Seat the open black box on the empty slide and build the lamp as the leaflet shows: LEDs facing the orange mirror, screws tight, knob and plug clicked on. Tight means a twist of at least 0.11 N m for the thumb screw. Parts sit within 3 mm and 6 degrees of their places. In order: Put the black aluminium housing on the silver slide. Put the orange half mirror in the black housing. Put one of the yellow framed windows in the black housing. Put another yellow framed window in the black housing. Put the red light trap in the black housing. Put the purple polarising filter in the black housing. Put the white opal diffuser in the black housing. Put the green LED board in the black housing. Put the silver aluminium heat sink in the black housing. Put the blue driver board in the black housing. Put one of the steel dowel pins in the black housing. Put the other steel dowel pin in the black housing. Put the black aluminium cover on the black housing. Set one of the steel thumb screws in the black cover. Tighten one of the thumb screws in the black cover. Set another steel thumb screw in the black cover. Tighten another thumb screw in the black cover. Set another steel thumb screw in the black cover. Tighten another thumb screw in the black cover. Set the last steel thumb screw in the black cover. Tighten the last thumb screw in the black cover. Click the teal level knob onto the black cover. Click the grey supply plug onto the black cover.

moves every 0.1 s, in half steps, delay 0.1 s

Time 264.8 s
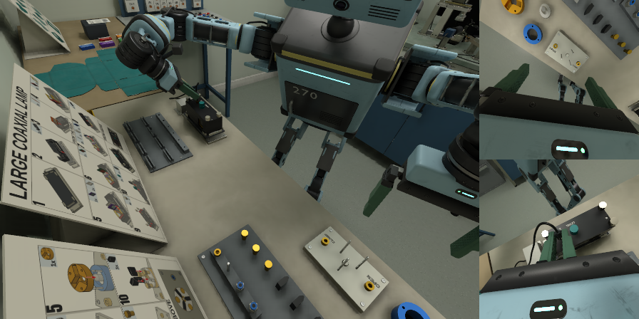C544 R472600422567570523533500406013e447565486 L570578292500600500415500553110e632546331

hold
R500502500
R501506502499500498500
R501508502
R500508500
R500512500
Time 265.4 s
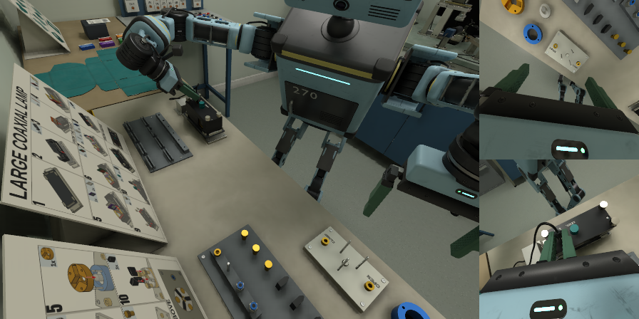C544 R473602422568570523533499406013e447566486 L570578292500600500415500553110e632546331

R500516500
R500520500
R500522500
R500520500
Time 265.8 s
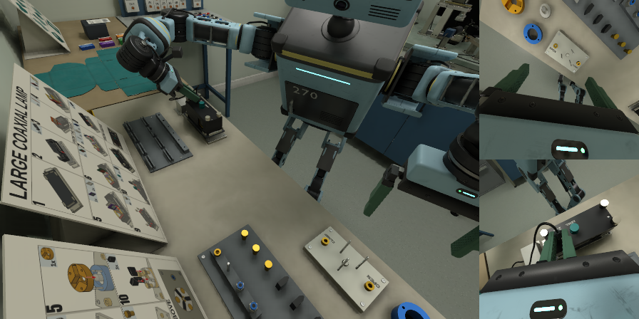C544 R473603422568570523533499406013e447566486 L570578292500600500415500553110e632546331

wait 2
R500506500
R500498500
R500496500
hold
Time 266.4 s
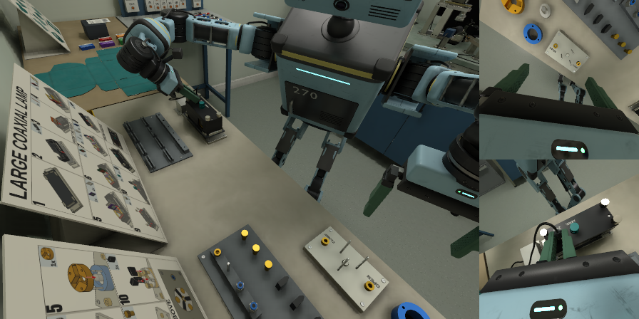C544 R473603422568570523533499406013e447567486 L570578292500600500415500553110e632546331

hold
R500496500500500500510
hold
hold
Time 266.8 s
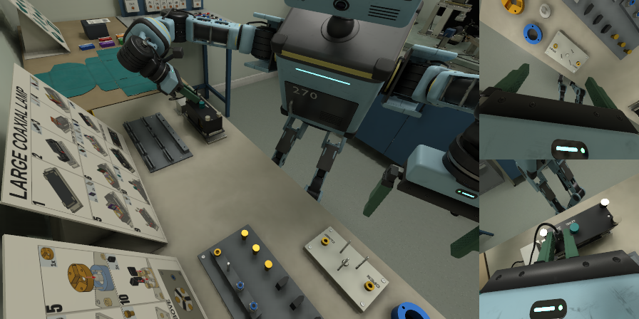C544 R473603422567570523533499406023e447567486 L570578292500600500415500553110e632546331

hold
R494492497
R483472494
R474454492499500503500e501478486
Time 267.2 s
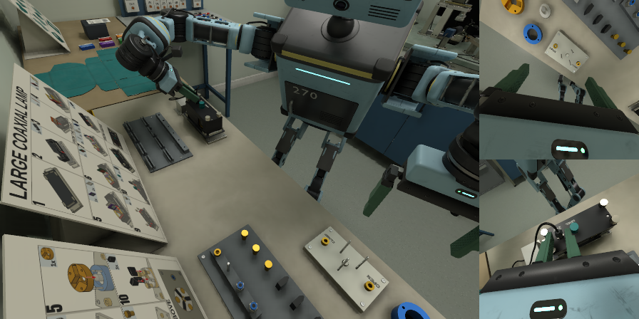C544 R472601422567570523533499406023e447566486 L570578292500600500415500553110e632546331

R469446490497500511500e503470489
R471448489492500526527
R474458492487500542500
R477466492481500552500
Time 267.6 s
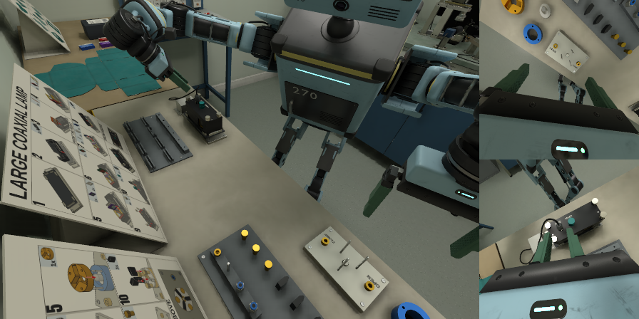C544 R465590419558579519533499406037e448561484 L570578292500600500415500553110e632546331

R480468493479500556500
R477466492480500558500
R477464492482500557500
R480470493485500546500
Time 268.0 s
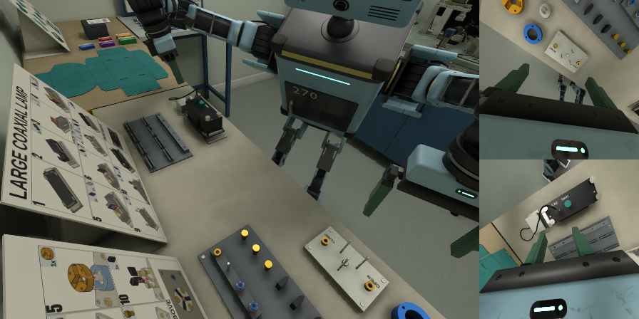C544 R460583418520598506533499406050e449556487 L570578292500600500415500553110e632546331

R488482495489500529500
R494492497495500515500
R497496499499500505500
hold
